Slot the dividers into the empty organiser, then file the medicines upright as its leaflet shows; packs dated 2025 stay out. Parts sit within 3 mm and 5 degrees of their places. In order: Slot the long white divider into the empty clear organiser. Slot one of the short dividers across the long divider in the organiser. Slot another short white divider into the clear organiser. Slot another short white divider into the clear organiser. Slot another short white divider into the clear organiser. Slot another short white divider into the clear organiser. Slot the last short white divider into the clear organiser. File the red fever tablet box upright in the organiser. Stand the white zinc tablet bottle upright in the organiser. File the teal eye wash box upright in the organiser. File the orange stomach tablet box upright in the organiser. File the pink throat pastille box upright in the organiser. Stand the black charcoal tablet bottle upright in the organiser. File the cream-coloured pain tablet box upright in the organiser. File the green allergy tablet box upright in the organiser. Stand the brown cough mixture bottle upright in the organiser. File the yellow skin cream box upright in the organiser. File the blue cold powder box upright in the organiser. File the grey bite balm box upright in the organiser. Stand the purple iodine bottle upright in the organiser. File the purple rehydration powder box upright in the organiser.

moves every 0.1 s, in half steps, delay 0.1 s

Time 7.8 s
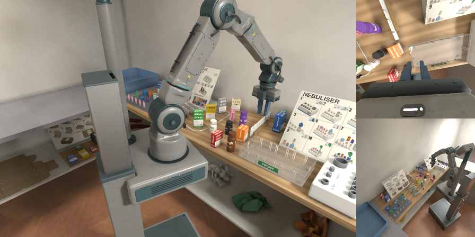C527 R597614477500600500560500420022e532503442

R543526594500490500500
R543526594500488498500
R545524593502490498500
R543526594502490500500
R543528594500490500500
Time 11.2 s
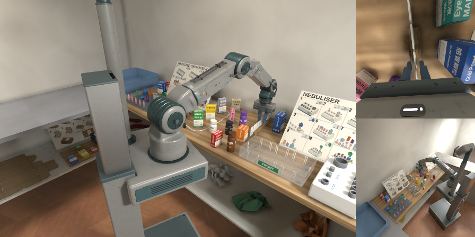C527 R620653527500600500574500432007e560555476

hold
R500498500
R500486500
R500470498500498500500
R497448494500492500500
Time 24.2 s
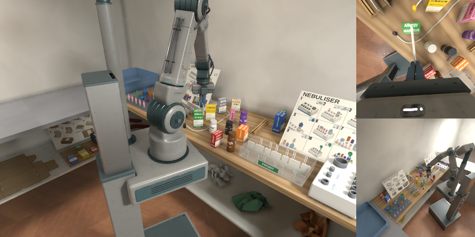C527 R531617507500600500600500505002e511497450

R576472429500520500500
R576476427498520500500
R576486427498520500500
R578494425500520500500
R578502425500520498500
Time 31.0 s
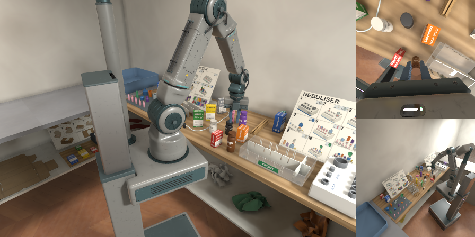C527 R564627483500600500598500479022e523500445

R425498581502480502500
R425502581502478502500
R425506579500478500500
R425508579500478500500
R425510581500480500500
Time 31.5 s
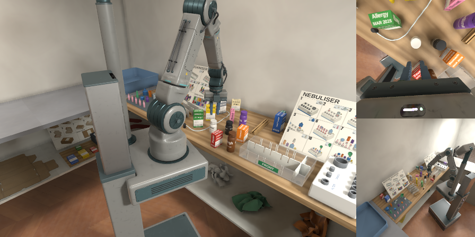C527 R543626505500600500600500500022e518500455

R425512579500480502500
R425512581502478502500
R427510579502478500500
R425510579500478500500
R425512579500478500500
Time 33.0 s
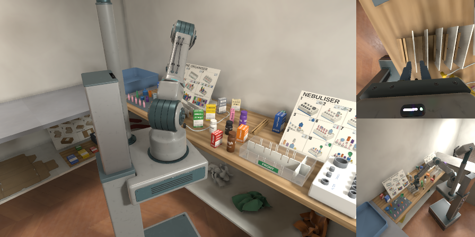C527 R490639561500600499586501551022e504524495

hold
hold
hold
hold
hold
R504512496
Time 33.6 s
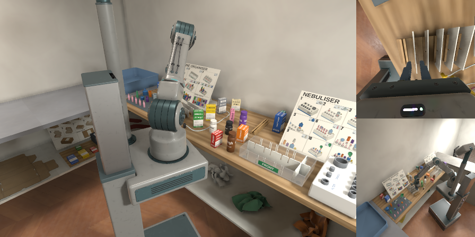C527 R490640561500600500586500551022e504525495

R505526491
R505544491
R503554494
R502546498
R500530498
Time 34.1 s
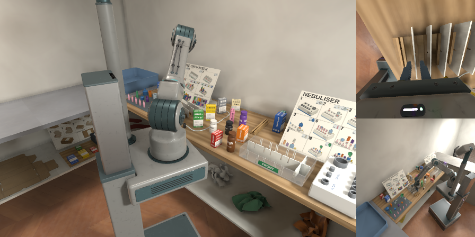C527 R491650559500600499586500551022e505528498

R500514500
R500508500
R500502500
hold
R500498500502500500478
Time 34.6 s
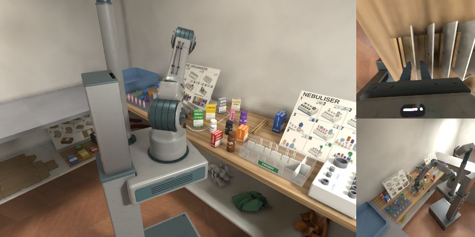C527 R491653559500600500586500551022e505531500

hold
R500500500500500500500
hold
R500498498
R500484498
R502466498
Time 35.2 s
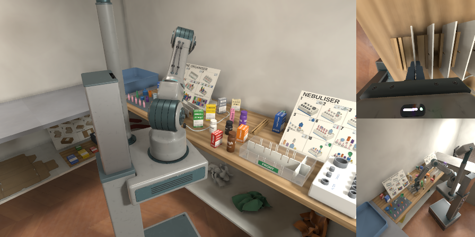C527 R491653559500600500586500551002e505531500

R507446493500504500500
R518432482500510500500
R536426462500516500500
R552430444498520500500
R563436434498522500500
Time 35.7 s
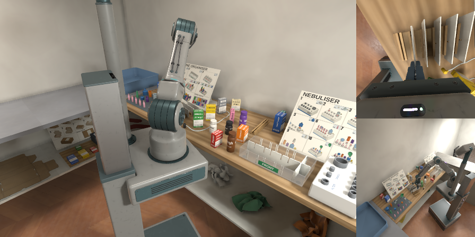C527 R495638555500600501589499545002e506520490

R566442430500522500500
R568444428500522500500
R568446428498522500500
R568450428498522500500
R570454426500524500500
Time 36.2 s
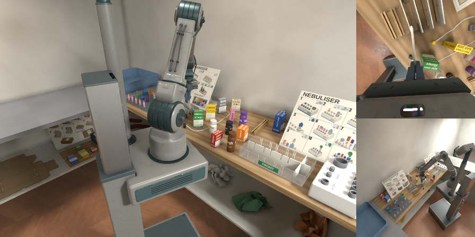C527 R513622536500600500597500525002e510505470

R574462423500522500500
R575472421498522500500
R575484421498522500500
R577494419500522500500
R577504419500522500500
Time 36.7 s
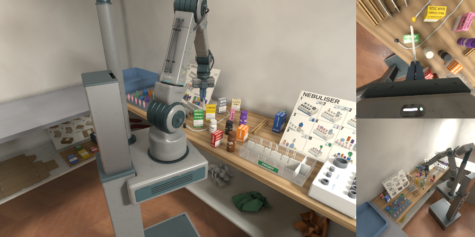C527 R533613516500600500600500504002e510497452

R577514419498524500500
R577518421498522500500
R575518421500522498500
R575518419500522498500
R575520419500522500500
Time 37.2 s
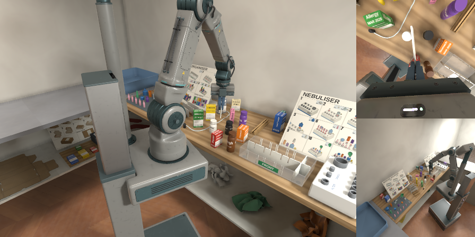C527 R554616494500600500599500483002e514496445

R577520419500522500500
R577518419500522498500
R575518419500524498500
R575518421500524500500
R575520421498522500500
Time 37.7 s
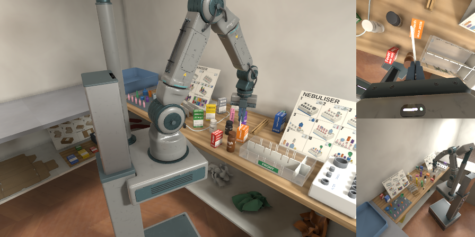C527 R574621472500600501593500462002e523498440

R577520419498522500500
R575518419500522498500
R575518419500522498500
R575520421500522500500
R575524421500522500500
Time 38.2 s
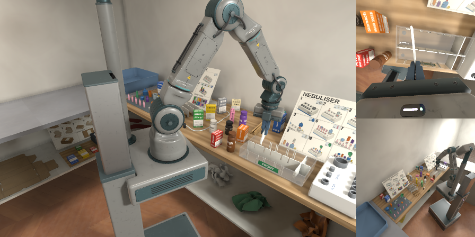C527 R595627450500600500583500444002e536504435

R572530423500522498500
R561532433500520498500
R541528455500516500500
R522522477500510500500
R509514493
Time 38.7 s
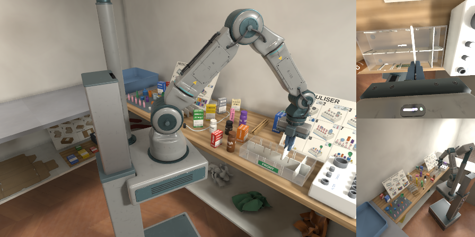C527 R612634432499600501571501429002e550514428

R502508498
R500506500
hold
hold
hold
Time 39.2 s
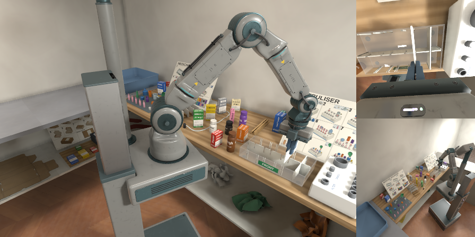C527 R613637431500600500569500428002e552515428

hold
R500508500
R500516500498500500500
R500518500
R498520500
R498528500
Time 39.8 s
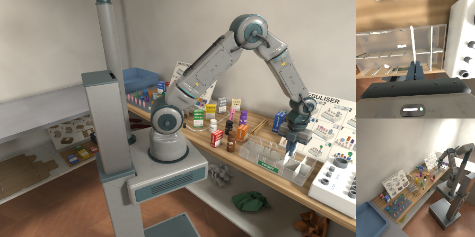C527 R613640431500600500569500428002e553517429

R500538500
R500542500
R500542500
R500532500
R500522500
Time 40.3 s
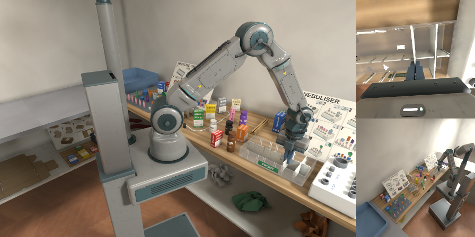C527 R613650431500600499569500428002e559522429

R500510500
R500504500
hold
hold
R500502500500500500512
hold
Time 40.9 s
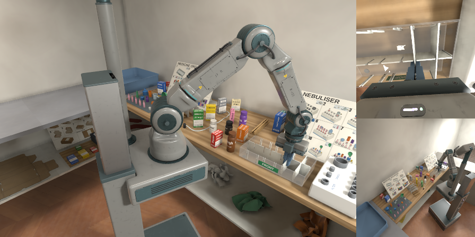C527 R613652431500600500569500428002e560524429

hold
hold
R498492500
R500478500
R498460504
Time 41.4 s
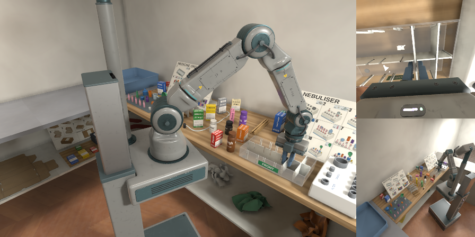C527 R613651431500600500569500428014e560523429

R493444509500496500500
R477444525500490500500
R457452549500484500500
R442464571500480502500
R435472580500478502500
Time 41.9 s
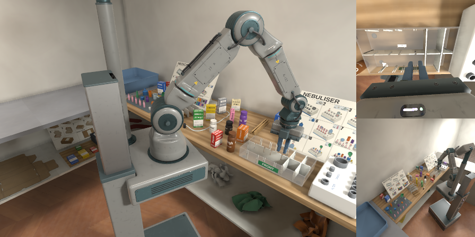C527 R607638439500600500576500434014e551514431

R433478580500476500508
R431480582500476500500
R431482582500478500500
R431482582500478500500
R431482582500478502500
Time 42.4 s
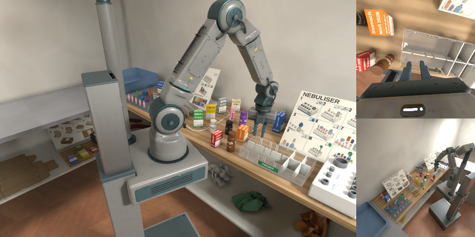C527 R588633461501600500588499452022e538506439

R431482582500478502500
R431482582500476500500
R431482582500476500500
R429484583500478502500
R431486582500478500500
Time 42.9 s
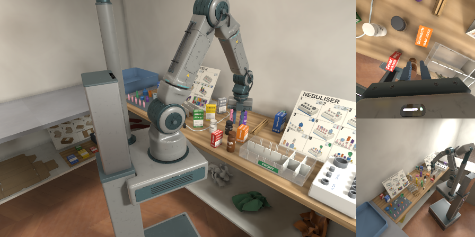C527 R569628483500600499596500472022e527501446

R429490583500478500500
R429494585500478502500e474500535
R431498584502476502500
R431502584502476500500
R429506583500478500500
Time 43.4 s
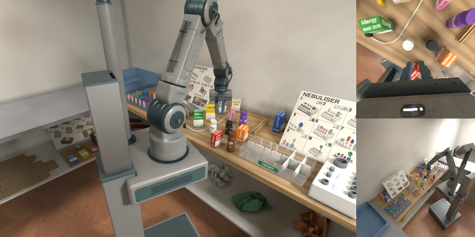C527 R550626506500600500600500494022e519501455

R429508583500478500500
R429512583500478500500
R431512582502476500500
R431512582502476502500
R431512582500478502500
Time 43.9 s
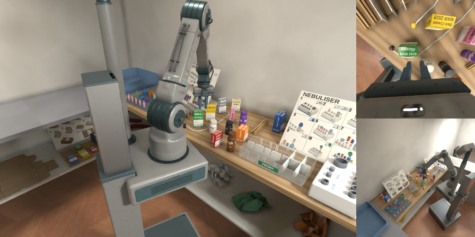C527 R530629528500600500599500516022e516506468

R431512582500478500500
R429512583500478500500
R429512583502478500500
R431514582502476500500
R433518580502476500500
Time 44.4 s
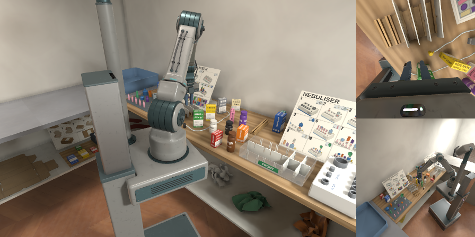C527 R511632551500600500593500536022e511515483

R438526574500480500500
R452528556500484500500
R472524533502488500500
R488514516502492500500
R496508504
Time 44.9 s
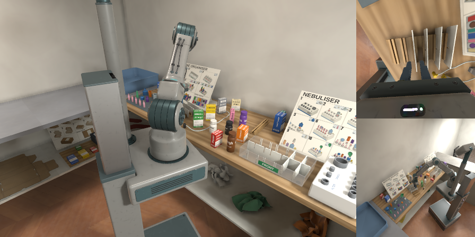C527 R499639566500600500586500550022e506526496

R498506502
hold
R500502498
hold
hold
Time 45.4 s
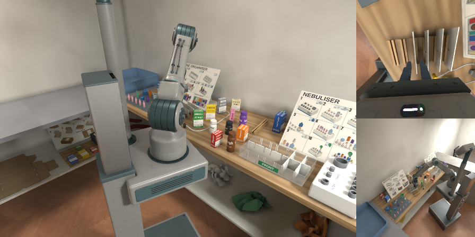C527 R498640566500600500586500551022e506527497

hold
R504512496
R505526491
R505544491
R503554494
R502548496
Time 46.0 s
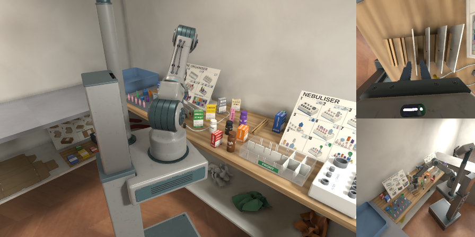C527 R499645565500600500586500551022e507529498

R502532498
R500514500
R500506500
hold
hold
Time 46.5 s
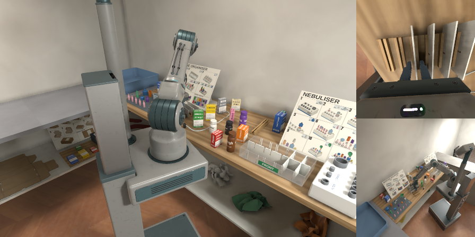C527 R499653564500600500586500551022e507534501

R500500498500500500478
hold
hold
hold
R500496500
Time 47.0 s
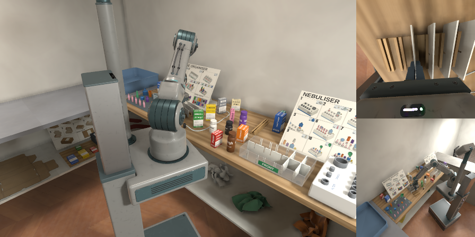C527 R499653564500600500586500551002e507534501

R500484500
R502468500
R506442495500506502500
R509418489500512502500
R523410471500516500500
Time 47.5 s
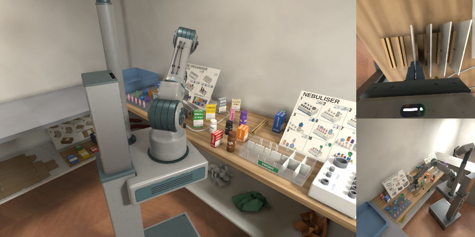C527 R500646564500600500587500550002e507529498

R539416453500520500500
R551426440498522500500
R557434433498522500500
R558442429500522500500
R562446426500522500500
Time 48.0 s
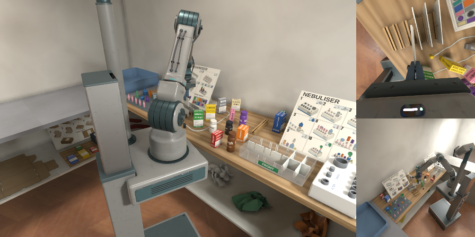C527 R510624551500600500594500533002e509513481

R564450426498522500500
R564454424498524500500
R566462422498524500500
R567470420500522500500
R569482418500522500500
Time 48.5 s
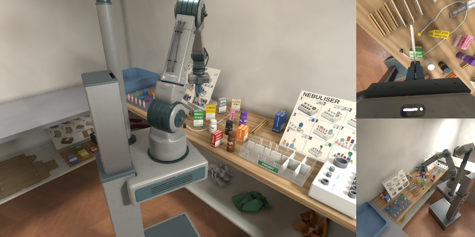C527 R528611531500600500599500512002e510501462

R571494417498522500500
R569506418498522500500
R569514418500522500500
R569518418500522500500
R571522417500522498500
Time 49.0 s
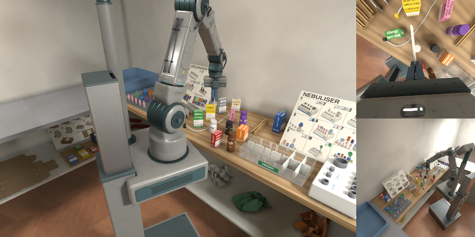C527 R546611509500600500600501491002e511497450

R569524420500522498500
R567522418498522500500
R569522418498522500500
R569524418500522500500
R569524418500522500500
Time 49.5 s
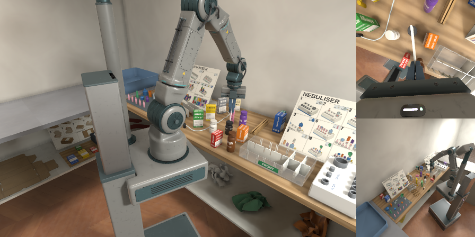C527 R565617487500600500595500470002e518497445

R569522418500522498500
R569522420500524498500
R569522420500524500500
R567524418500522500500
R569524418500522500500e545522489
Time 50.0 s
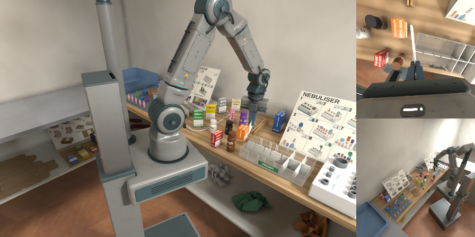C527 R584623465500600500587501450002e529501440

R567524420498522498500e547524489
R567526422498522498500e550528482
R564532424500522500500e552532480
R555536433500520500500
R537532455500514498500
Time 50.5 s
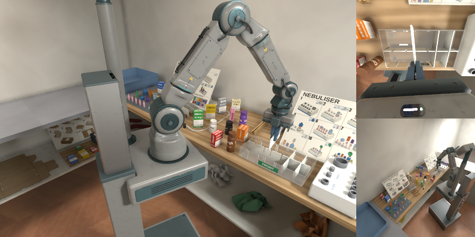C527 R603631443500600500574500433002e543508436

R518522478500508498500
R507514491
R502508498500502500500
R500504500
R498502500
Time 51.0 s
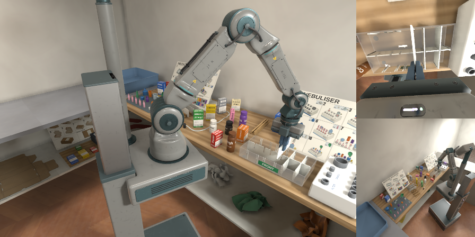C527 R608637437500600500569500428002e549513434

hold
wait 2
R500508500
R500516498
R500520498
R500520500
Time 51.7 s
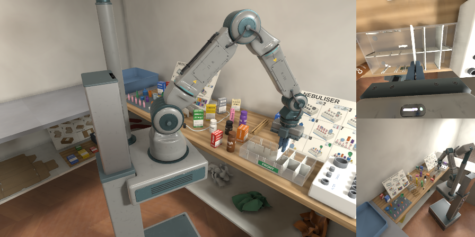C527 R608639436500600500569500428002e550514434

R500528502
R500538500
R502544500
R500542500
R500532502500498500500
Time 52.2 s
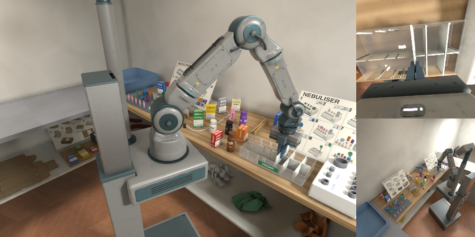C527 R608647436500600500569500428002e555519434

R500522502
R500512500500500500500
hold
hold
hold
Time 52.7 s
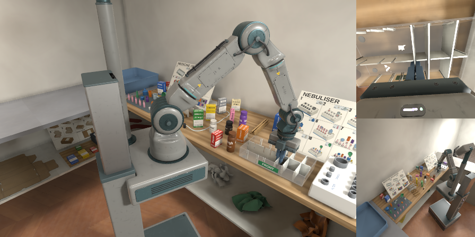C527 R608653436500600500569500428002e558522434

R500500500500500500512
hold
hold
hold
R500492500
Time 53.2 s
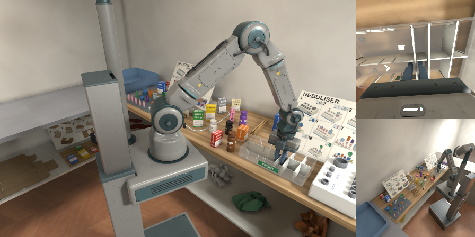C527 R608653436500600500569500428014e558522434

R500478500
R498460502500498500500
R495446509500496500500
R481446526500490500500
R460456553500482500500
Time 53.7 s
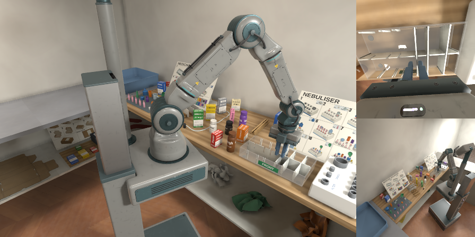C527 R607643438500600500571500430014e553517434

R444470575500478500500
R439478585500476500500
R438484588500476500508
R436488588500476500500
R434490588500476500500
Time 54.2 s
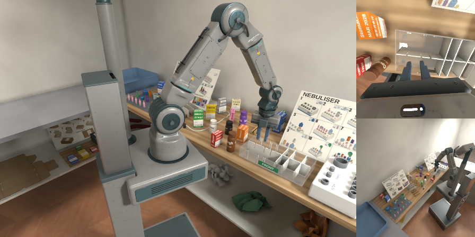C527 R591636459500600500584500446022e541509442

R434488588500476500500
R434488588500476502500
R435488586500476502500
R436490588500476500500
R436490588500476500500
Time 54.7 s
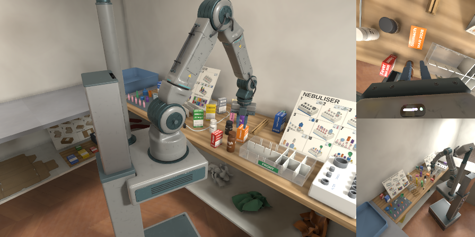C527 R573633482500600500594500467022e531505450

R436488588500474500500
R436488588500476500500
R436488588500476502500
R434490588500476502500
R436490588502476500500
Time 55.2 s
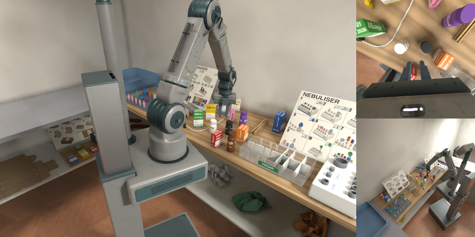C527 R556630506500600499599500489022e523504459

R436492588502476500500
R433496586500476500500
R436502588500476500500e477518549
R436506588500476500500
R434510588502474500500
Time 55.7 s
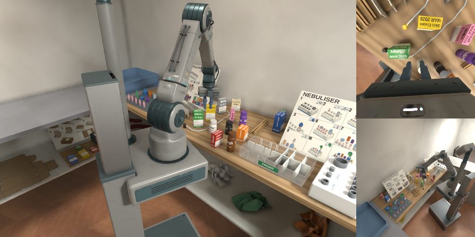C527 R538629530500600499599500512022e517508471

R435514586502474500500
R435520586500476502500
R437524586500476500500
R437526586502476500500
R437524582502476500500
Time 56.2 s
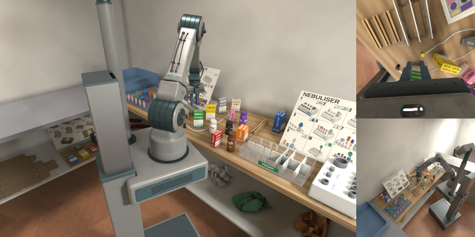C527 R520635554500600500594500535022e513518486

R441524579500478500500
R451518566500482500500
R467510544502488500500
R482502522502492500500
R495502509
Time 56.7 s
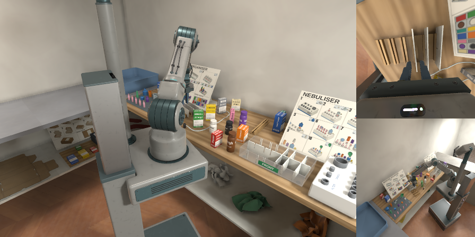C527 R507639571500600500586500550022e508530498

R500506502
hold
hold
R500500500
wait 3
R502512496
